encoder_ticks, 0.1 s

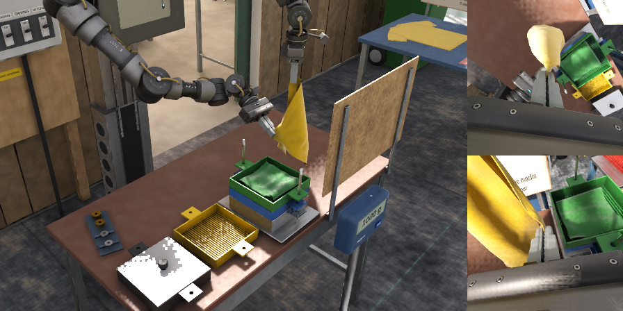R joints 44 -16 -87 55 45 -67 47, 627 124 205, 85 -4 -52, -5 -100 0, 2. L joints 106 8 -117 56 -77 27 173, 656 176 394, 0 0 -100, 58 -81 0, 2. Torso joints 927. Base. Camera 1528 -982 1049, -58 60 -55, 71 70 1
2543,1867,1062,2678,2556,1291,2579,2,3252,2139,711,2687,1168,2354,4014,2,927,0,0,2048

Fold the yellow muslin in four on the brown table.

2550,1871,1050,2681,2538,1283,2606,0,3251,2139,711,2687,1168,2353,4015,0,928,0,0,2048
